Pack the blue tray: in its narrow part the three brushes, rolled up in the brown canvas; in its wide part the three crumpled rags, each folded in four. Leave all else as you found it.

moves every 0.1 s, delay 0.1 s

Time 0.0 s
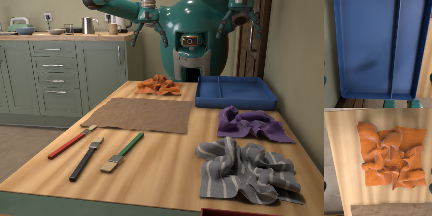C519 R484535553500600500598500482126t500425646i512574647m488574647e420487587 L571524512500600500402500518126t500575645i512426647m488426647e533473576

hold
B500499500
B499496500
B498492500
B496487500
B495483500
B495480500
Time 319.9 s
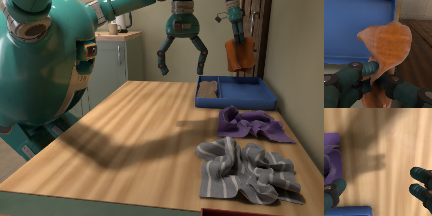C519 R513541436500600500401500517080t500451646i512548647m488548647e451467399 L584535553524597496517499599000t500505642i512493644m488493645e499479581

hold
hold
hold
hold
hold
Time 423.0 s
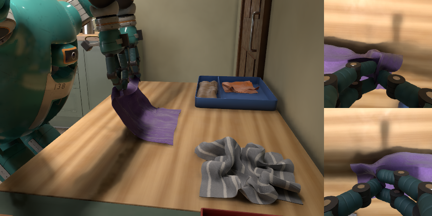C519 R469551427512599498517500599000t500496641i512507644m488502643e437469363 L476551468512599498517500599000t500506643i512491645m488492645e484463536

R489510502 L489510502
hold
hold
R500500500 L500500500
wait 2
R496505501501500501500 L496506501500500501500
R492511501501500503500 L492512502500500502500
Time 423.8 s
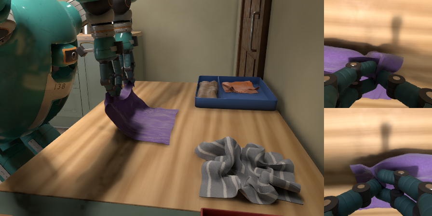C519 R465555428510600498517500599000t500496641i512507644m488502643e438470363 L472554468509600498517500599000t500506643i512491645m488492645e485465535

R492514501 L492514501501500503500e503505495
R494513501500500502500 L495513501
R495511501 L496511500500500502500
R497511501500500501500 L497510501
R499509500500500501500 L499509501
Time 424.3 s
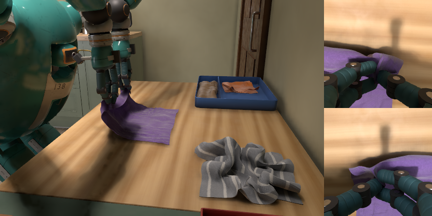C519 R462561428506600499517500599000t500496641i512507644m488502643e441473363 L469561469506600499517500599000t500506643i512491645m488492645e487468533

R500507500e503501502 L500508500
R502506499e502500502 L502506499
R505505499500500499500 L504505498500500499500
R509504498500500497500 L508504497500501497500
R512503497500500496500 L512503497500501496500
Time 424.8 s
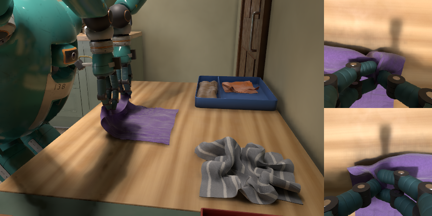C519 R462565428506600499517500599000t500496641i512507644m488502643e442474364 L469565469506600499517500599000t500506643i512491645m488492645e488470532

R514503496499500496500 L515503496499500496500
R517503496499500496500 L516503496499500496500
R519503495499500495500 L518503495499500495500e499498496
R519503495499500494500 L519503495499500494500
R518503495499500495500 L518502495499500495500
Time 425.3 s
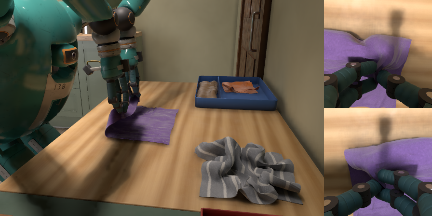C519 R471566426513599498517500599000t500496641i512507644m488502643e443476364 L477567467513599498518500598000t500506643i512491645m488492645e488471530

R518503496499500495500 L517503496499500495500
R518503496499500495500 L517503496499500495500
R517503496500500495500 L517503496499500495500
R517503496500500496500 L517503496499500496500
R518503495499500496500e503499503 L518503496499500496500
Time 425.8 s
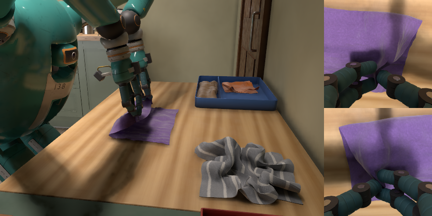C519 R481568424522597496517500599000t500496641i512507644m488502643e444478364 L487568464522597496517500598000t500506643i512491645m488492645e488472529

R519503496499500495500e504500504 L518503496499500495500
R519502496499500495500 L518503496499500495500
R517503496499500496500 L518503495500500496500
R517503496500500496500 L517503495500500496500
R517504496500500496500 L516504496499500496500e500501496
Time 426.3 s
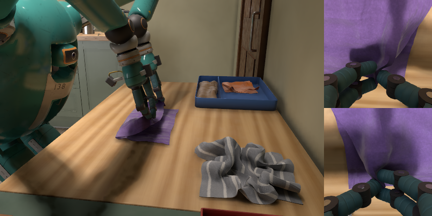C519 R491570421530595495517500599000t500496641i512507644m488502643e446479365 L497570462530595495517500598000t500506643i512491645m488492645e489474528

R517504496499500496500 L516504497499500497500
R516504497499500497500 L516503496499500497500
R516503497500500497500 L516504497500500497500
R513504497500500498500 L513504497500500498500
R509505498 L510504498
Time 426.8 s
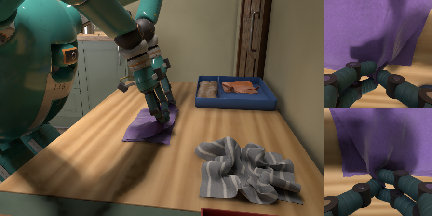C519 R500572419535593494517500599000t500496641i512507644m488502643e448481366 L506572460535593494517500598000t500506643i512491645m488492645e490476526

R505505499 L505504499
R502504500500500501500 L502505499
R501505500500500502500 L500506499500500502500
R500506500501500504500 L500506500501500505500
R500506500501500506500 L500506500501500506500
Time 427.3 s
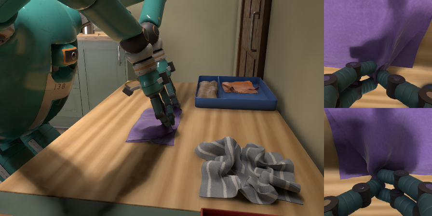C519 R502574419535594494517500599000t500496641i512507644m488502643e450483367 L509574459535594494517500599000t500506643i512491645m488492645e490479525

R500506500501500507500 L499506500501500507500
R499507500502500508500 L499507500501500509500
R499507500502500509500e505501505 L499506500502500509500
R500504500501500506500 L499504500501500506500
hold
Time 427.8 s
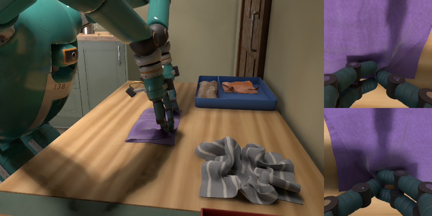C519 R502578419521598497517500599000t500496641i512507644m488502643e452484368 L508578459521598496517500599000t500506643i512491645m488492645e492483526

hold
L500500500
hold
hold
L501500501
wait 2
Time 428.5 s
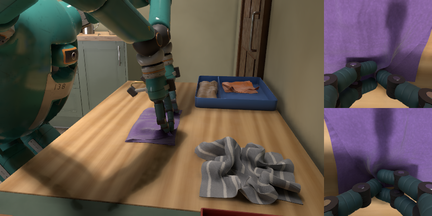C519 R502578419520598497517500599000t500496641i512507644m488502643e452484369 L508578459519598496517500599000t500506643i512491645m488492645e492484527

hold
Rt500519489i500482492m500486493 L500501501t500480488i500519491m500517491
R500500499t500508497i500492497m500496498 Lt500483491i500517493m500515493
Rt500494503i500503501m500507502 L500500501t500488494i500512495m500510495
R500500499t500488504i500508502m500513503 L501499501t500501500i500502499m500500499
R500500499t500484504i500510502m500515503 Lt500510502i500493500m500492501
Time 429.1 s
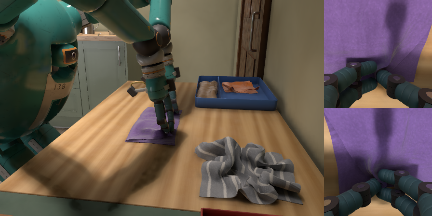C519 R502578419520598497517500599000t500494643i512509645m488505644e452484369 L508578460519598496517500599000t500507643i512491646m488492645e492484527

R500500498t500490502i500507501m500511502 L500500501t500510503i500493501
Rt500492501i500507501m500508501 L500500502t500513502i500489501m500489501
R499500499t500496500i500504500m500504500 Lt500506501i500495501m500494501
R499499499t500495500i500506500m500505500 L500499501t500507500i500493500m500493500
Ri500504500m500503500 L500499501t500504500i500496500m500496500e499497498
